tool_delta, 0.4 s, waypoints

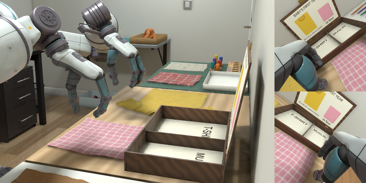R -137 297 891, 0 100 0, 96 0 -27, 45, tips 21 25 153, 30 90 154, 6 90 154. L -45 285 1150, 1 100 0, -91 0 41, 45, tips 22 -25 153, 30 -90 155, 6 -90 154. Base. Camera 438, 0 27 96, 100 0 0

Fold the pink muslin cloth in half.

R528485587500501500501t500499500i500500500m500500500 L550504596500500502501t500500500i500500500m500500500 B500500500
